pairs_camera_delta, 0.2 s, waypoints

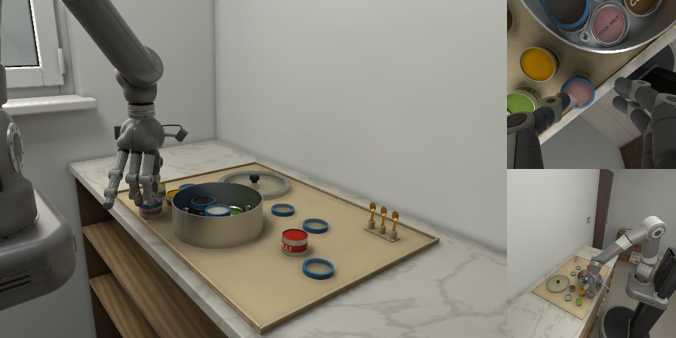R -254 51 964, -2 96 28, -14 28 -95, 64, tips 0 -45 176, 30 42 178, 0 43 178, -30 124 158. Base. Camera 1300, 1 -95 -32

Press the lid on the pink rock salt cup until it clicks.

position x=-3 y=+7 z=-19 rotation rx=-2.5 ry=-0.1 rz=+0.2 grip=+1 thumb thumb_x=+0 thumb_y=+0 thumb_z=+0 index index_x=+0 index_y=-1 index_z=-1 middle middle_x=+0 middle_y=+0 middle_z=+0 ring ring_x=+0 ring_y=+0 ring_z=+0 | base forward=+0 left=+0 turn_left=+0.0
